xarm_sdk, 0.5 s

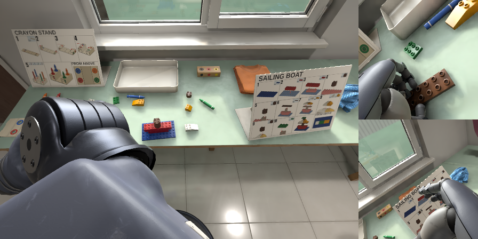R 500 -46 1235, 4 85 -53, 100 -2 3, 96, tips 15 -12 123, 21 106 124, 4 106 125, -13 107 122, -28 104 102. L 157 702 745, 1 0 -100, -72 -69 -1, 17, tips 16 -24 106, 17 -68 107, 6 -44 75, -10 -40 66, -22 -39 60. Base. Head 49 54. Camera 98 54 1455, 38 44 -81, 75 -66 0
right.set_servo_cartesian([500.5, -46.3, 1235.4, 176.3, -58.1, 91.8])
right.set_gripper_position(850)
right.move_thumb(14.9, -12.0, 123.1)
right.move_index(21.1, 105.6, 124.2)
right.move_middle(3.9, 106.3, 125.3)
right.move_ring(-12.5, 106.7, 121.6)
right.move_little(-28.1, 104.4, 102.2)
left.set_servo_cartesian([157.3, 701.8, 745.2, -179.7, -0.2, -46.1])
left.set_gripper_position(147)
left.move_thumb(16.2, -24.2, 106.0)
left.move_index(17.2, -68.1, 107.0)
left.move_middle(6.1, -43.6, 74.6)
left.move_ring(-9.9, -40.1, 66.5)
left.move_little(-21.5, -39.1, 59.9)
base.move(0.0, 0.0, 0.0)
head.move(48.7, 54.5)

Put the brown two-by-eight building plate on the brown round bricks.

right.set_servo_cartesian([500.5, -45.9, 1235.5, 176.3, -58.1, 91.8])
left.set_servo_cartesian([155.6, 701.1, 743.0, -179.9, -0.2, -46.1])
left.set_gripper_position(9)
left.move_thumb(16.3, -28.4, 104.0)
left.move_index(18.1, -60.3, 103.7)
left.move_middle(6.1, -43.6, 71.6)
left.move_ring(-9.9, -40.1, 63.5)
left.move_little(-21.0, -39.1, 57.4)
